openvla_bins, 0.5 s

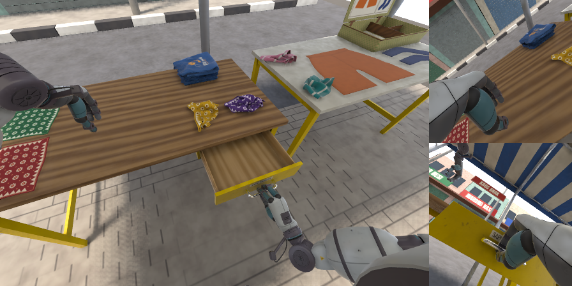R 200 208 722, -32 -36 88, -16 -89 -42, 0, tips 20 50 152, 27 63 154, 6 62 152. L -411 -74 569, -1 61 79, 29 76 -58, 36, tips 21 -29 153, 30 -86 155, 6 -86 155. Base. Head -12 52. Camera 1410, 0 -61 -79

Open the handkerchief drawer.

132 135 122 128 128 128 0 128 128 128 128 128 128 128 128 128 128 128 128 128 128 128 77 128 128 128 128 128 128 128 128 128 128 128 128 128 128
